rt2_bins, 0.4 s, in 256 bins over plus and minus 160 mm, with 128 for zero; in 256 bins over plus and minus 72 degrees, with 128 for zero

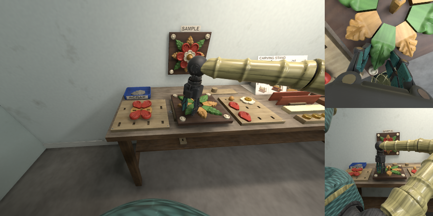R 639 23 36, 0 0 -100, -41 -91 0, 52. Camera 133 25 405, 76 24 -60, 30 -96 0

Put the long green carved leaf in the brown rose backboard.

0 127 128 124 128 128 128 176
